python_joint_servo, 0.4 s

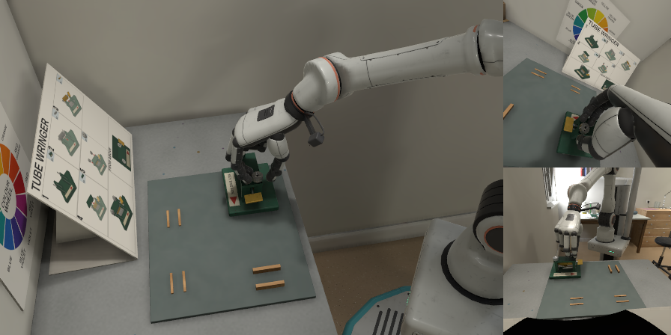R joints 4 -4 123 18 33 -49, 571 26 115, 0 -1 -100, 96 29 0, 30, tips 21 41 177, 34 91 178, 9 92 178, -14 57 94, -31 55 84. Torso joints 396. Base. Camera 251 732 934, 30 -63 -72, -91 -41 -2
arm.servo_j([0.077, -0.078, 2.155, 0.308, 0.573, -0.856])
arm.gripper.move(0.030)
arm.move_thumb(0.021, 0.041, 0.177)
arm.move_index(0.034, 0.091, 0.178)
arm.move_middle(0.009, 0.092, 0.178)
arm.move_ring(-0.014, 0.057, 0.094)
arm.move_little(-0.031, 0.055, 0.084)
torso.move(0.396)
base.move(0.000, 0.000, 0.000)

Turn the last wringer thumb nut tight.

arm.servo_j([0.172, 0.014, 2.054, 0.495, 0.860, -1.528])
arm.move_thumb(0.022, 0.040, 0.177)
arm.move_little(-0.030, 0.055, 0.083)
